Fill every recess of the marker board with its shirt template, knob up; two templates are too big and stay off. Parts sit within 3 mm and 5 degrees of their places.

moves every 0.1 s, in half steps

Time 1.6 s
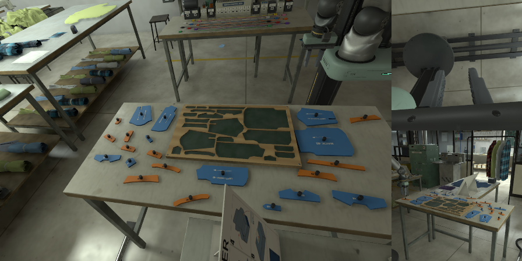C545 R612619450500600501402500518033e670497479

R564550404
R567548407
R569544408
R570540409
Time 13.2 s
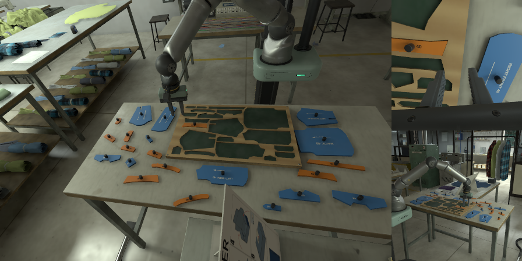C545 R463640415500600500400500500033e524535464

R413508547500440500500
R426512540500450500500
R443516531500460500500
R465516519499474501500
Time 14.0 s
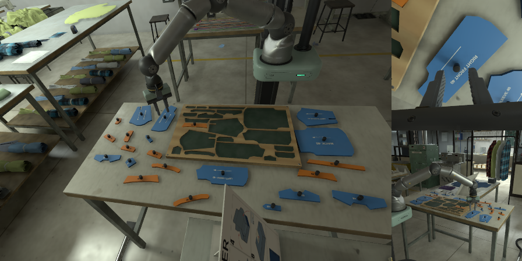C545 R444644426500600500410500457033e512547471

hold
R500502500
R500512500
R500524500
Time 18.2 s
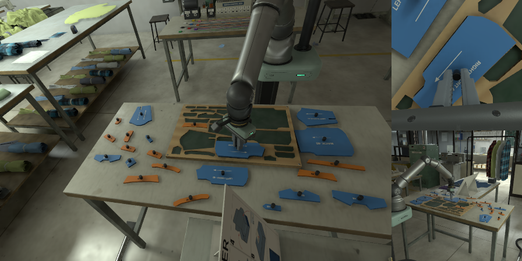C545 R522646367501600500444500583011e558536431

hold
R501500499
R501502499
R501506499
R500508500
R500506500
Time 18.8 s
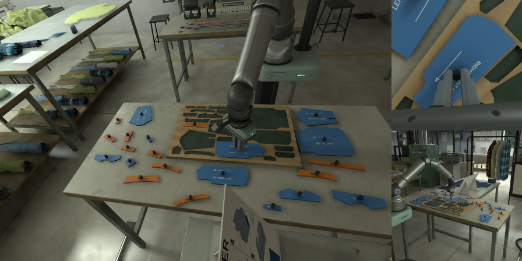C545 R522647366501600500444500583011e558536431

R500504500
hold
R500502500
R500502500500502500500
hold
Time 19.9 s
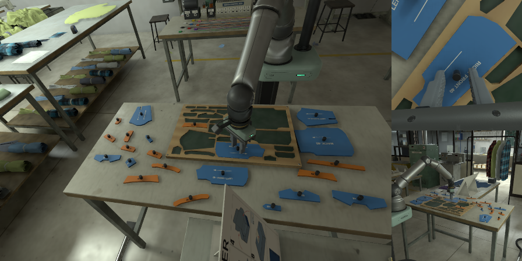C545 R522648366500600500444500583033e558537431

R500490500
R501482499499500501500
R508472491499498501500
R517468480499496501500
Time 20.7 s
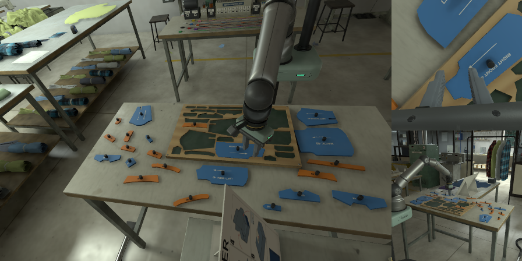C545 R533640353497600498437500578033e564537428

R577500408497480503500
R577502408497480503500
R576502412497480503500
R573506415499482501500
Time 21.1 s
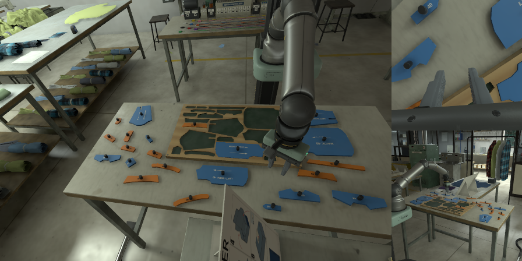C545 R549640334496600496426500567033e572549418

R562512426497484500500
R548518441497488500500
R530514463499492501500
R517512480
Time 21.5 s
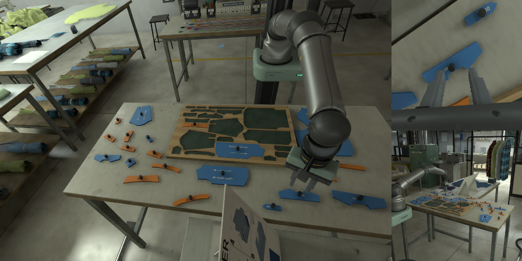C545 R560643321496600495420500560033e577564411

R504506493
R501502499
hold
hold
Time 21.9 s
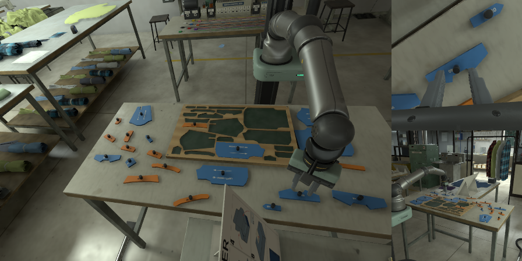C545 R561644320495600494420500559033e577566410

R500512500
R500524500500498500500
R500532500
R500528500
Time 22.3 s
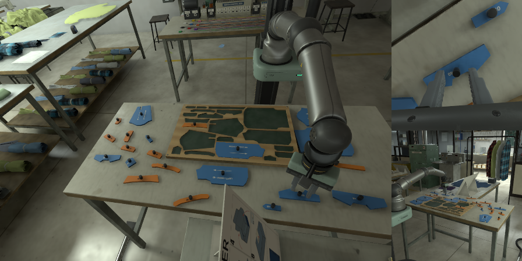C545 R561648320495600495419500559033e577568410

R500520500
R500512500
R500506500
hold
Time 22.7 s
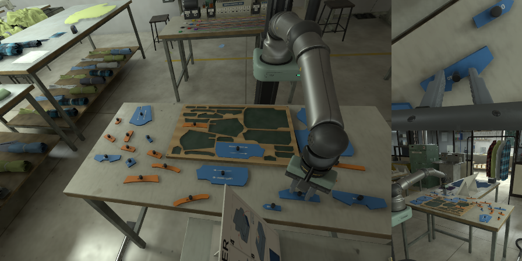C545 R561651320495600494419500559033e577570410

hold
R500500500500500500467
hold
hold
hold
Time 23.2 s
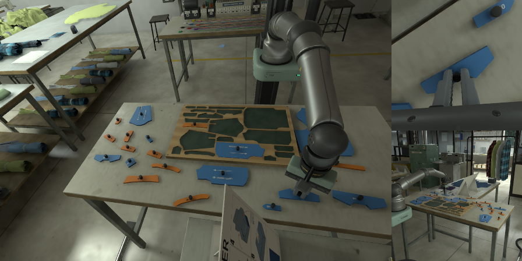C545 R561651320495600494419500559011e577570410

hold
hold
R499486501
R496472507
R484456526
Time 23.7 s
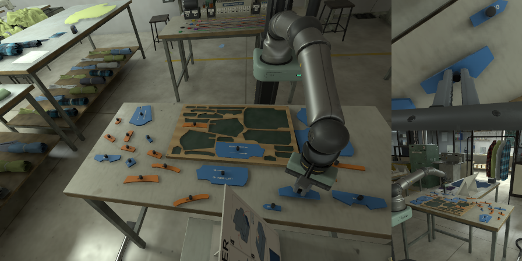C545 R561647321495600494419500559011e577567410

R471448545
R456454569
R444470588
R439484599
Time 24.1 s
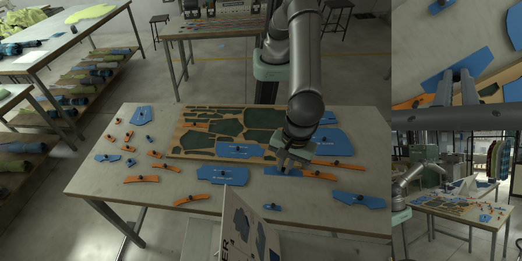C545 R550639337495600494419500559011e573546419

R437494603
R436500605
R433500605
R433500605
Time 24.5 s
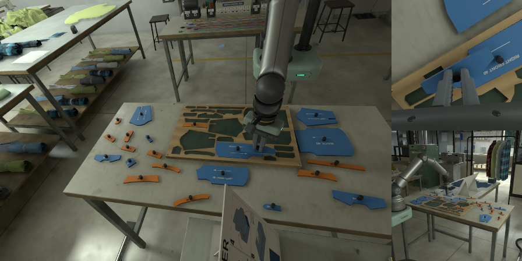C545 R535639360495600494419500559011e566531432

R436500605
R436500605
R434500603
R434500603
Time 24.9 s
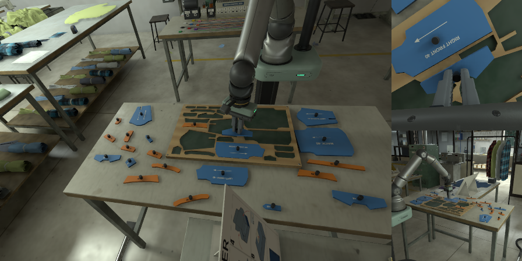C545 R523639380495600494419500559011e559522444

R436500605
R436500605
R434500603
R439504596
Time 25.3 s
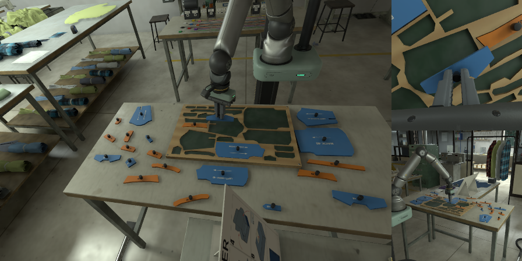C545 R507639406496600494419500559011e552517456

R445510586
R459520566
R473526543
R486526523
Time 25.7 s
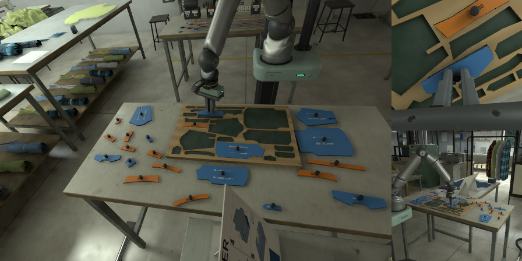C545 R499643418496600494419500559011e546517462

R495520509
R500510500
hold
R500500500
hold
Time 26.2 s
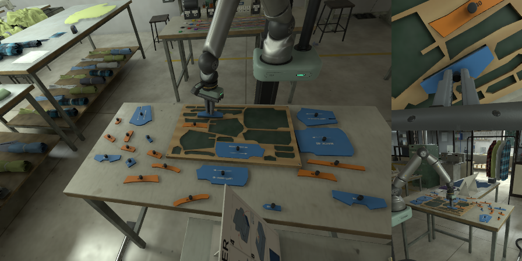C545 R498646419495600494419500559011e544518462

hold
R500504500
R500510500
R500512500
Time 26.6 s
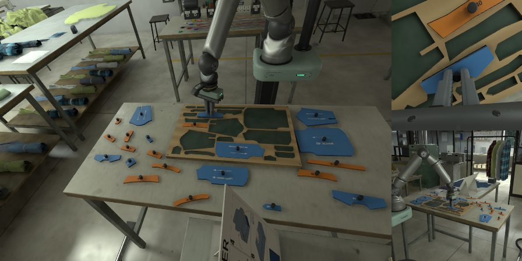C545 R498647419495600494419500559011e544519461

R500510500
R500508500
hold
R500502500
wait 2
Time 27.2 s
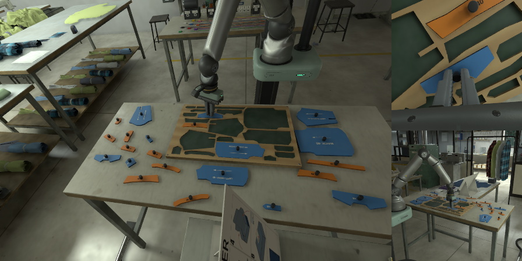C545 R498648419495600494419500559011e543520461

R500502500500500500522
hold
hold
hold
R500494500
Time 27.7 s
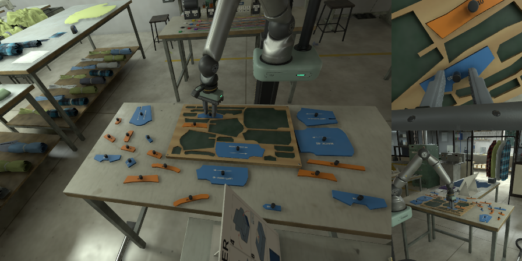C545 R498649419495600494419500559033e543520461

R500484500501500499500
R494474500
R483466503503500497500
R463468509504500496500
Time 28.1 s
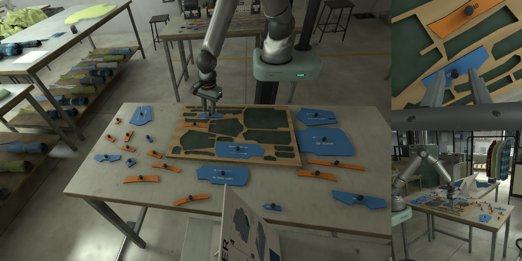C545 R497643419497600496419500559033e544518462

R439478514504500496500
R417488517
R400496521504500498500
R397500521504500498500
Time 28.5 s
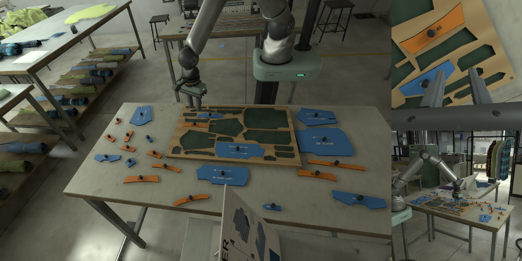C545 R483640422499600498419500559033e536523464

R408502518
R431500514501500499500
R455500510
R476500505
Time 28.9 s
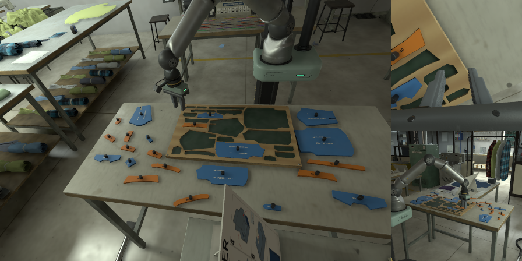C545 R465640426501600500419500559033e528530464

R490500502
hold
R500500500
hold
hold
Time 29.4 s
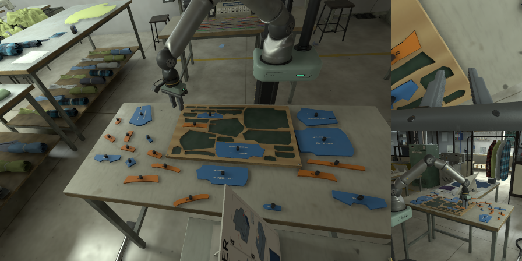C545 R463640426500600500419500559033e527531465

hold
B500493500
B500480500
B500465500
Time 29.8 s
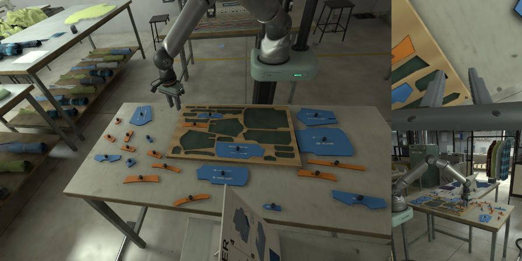C545 R457640427500600500419500559033e524531465

B500453500
B500445500
B500441499
B500442499
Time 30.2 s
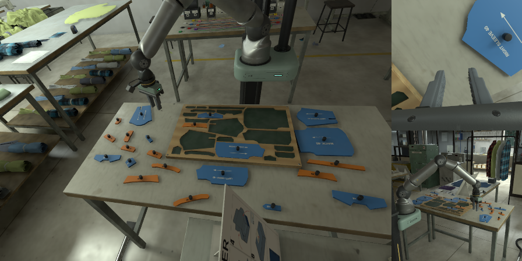C545 R436640431500600500419500559033e501531469

B500446500
B500454500
B500465500
B500479500
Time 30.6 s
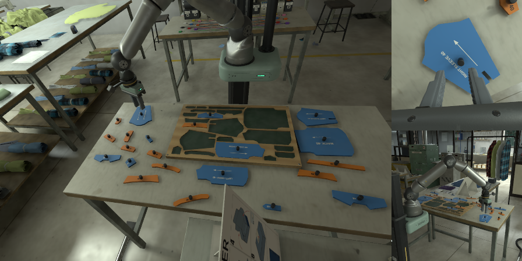C545 R416640435500600500419500559033e480531473

B500492500
hold
hold
hold
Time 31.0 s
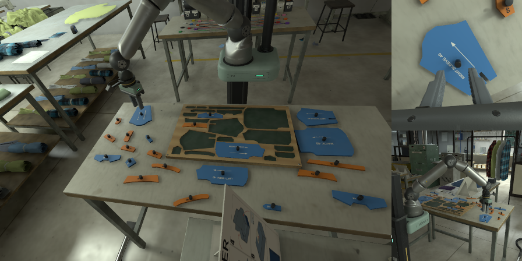C545 R414640435500600500419500559033e479531474

hold
R500502500
R497512500
R496524502
R496534502
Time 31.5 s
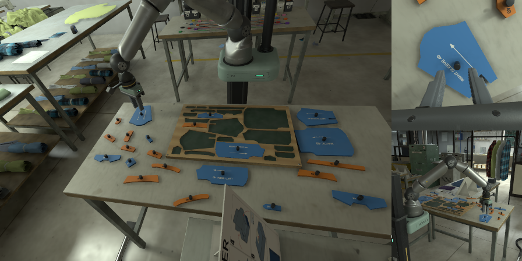C545 R414643436500600500419500559033e478532473

R499538501
R500534500
R501528499
R500518500
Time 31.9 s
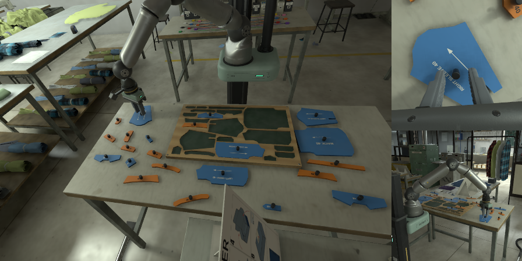C545 R413650436500600500419500559033e475536472

R500512500
hold
hold
R500500500500500500467
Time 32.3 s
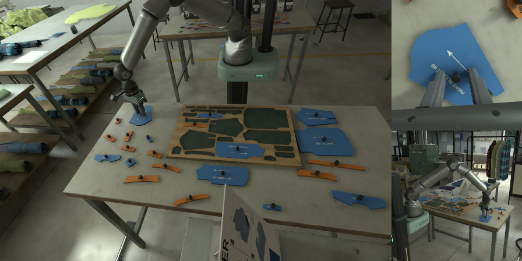C545 R413652436500600500419500559033e475537472

hold
R500500500
hold
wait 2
R503486497500502500500
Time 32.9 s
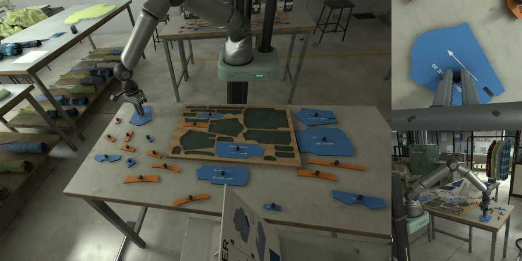C545 R413652436500600500419500559011e475537471

R508470494500506500500
R524456484500516500500
R540448469500530500500
R561454453500546500500
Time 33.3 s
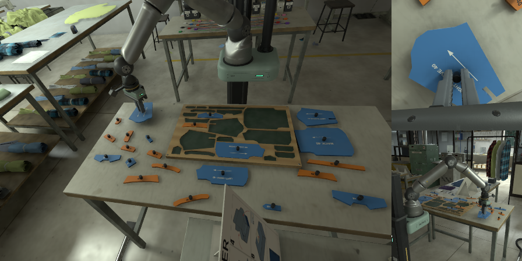C545 R418643432500600500427500569011e481531470

R578468442500558500500
R589484433500564500500
R593496428500568500500
R593500428501570499500
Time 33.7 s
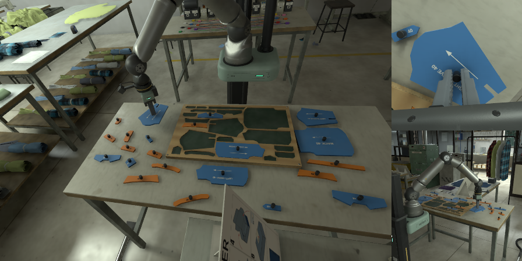C545 R437639418500600500467500594011e495525461

R594500430501570499500
R594500430500570500500
R593500428500570500500
R593500428500570500500
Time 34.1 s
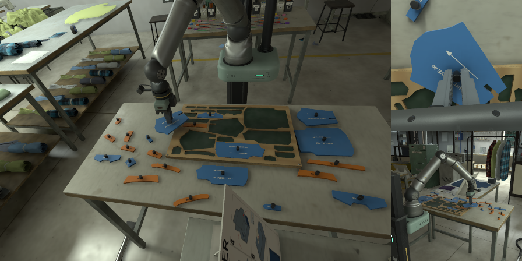C545 R458639402500600500520500598011e510524451

R593500431500568500500
R588504437500564500500
R578510442500558500500
R557520455499544501500
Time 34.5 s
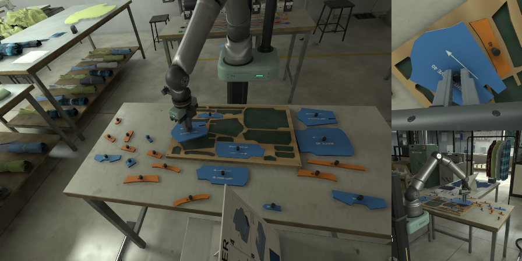C545 R477640388500600500564500577011e524527442

R537528469499530501500
R519526485499516499500
R507520496
R500510500
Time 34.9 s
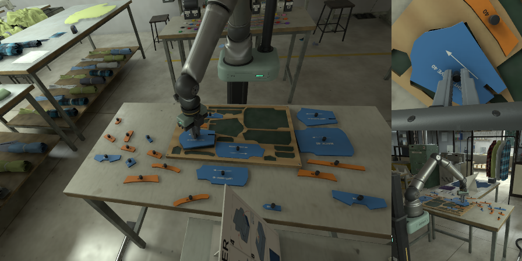C545 R482645384500600500574500567011e527530439

R500504500
hold
hold
R500500500500508500500
